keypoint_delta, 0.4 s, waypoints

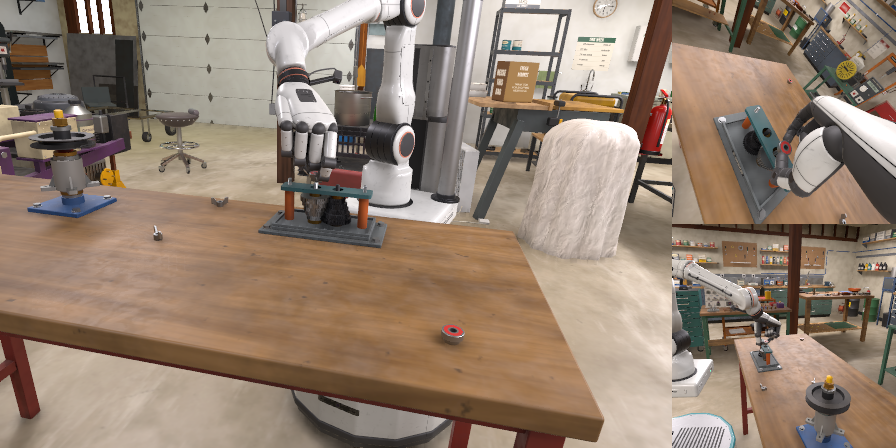R -33 229 856, -1 100 -3, 39 -3 -92, 11, tips 25 45 154, 25 89 156, 9 64 89, -15 61 79, -31 60 72. Base. Camera 334, 2 35 94, 100 -5 0

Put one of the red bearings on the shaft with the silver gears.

R500509501504499489496499508t501508497i501492497m500500500r500500500l501499500 B500500500
